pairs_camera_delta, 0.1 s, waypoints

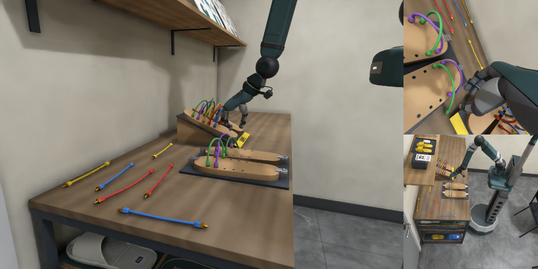R 128 -33 904, 12 85 51, -99 6 12, 24, tips 15 28 125, 24 66 126, 6 66 125. Base. Camera 307, 1 -97 -25

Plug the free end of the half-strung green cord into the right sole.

position x=+11 y=+26 z=+34 rotation rx=-0.4 ry=+0.8 rz=-0.5 grip=+1 thumb thumb_x=+0 thumb_y=+0 thumb_z=+0 index index_x=+0 index_y=+0 index_z=+0 middle middle_x=+0 middle_y=+0 middle_z=+0 | base forward=+0 left=+0 turn_left=+0.0
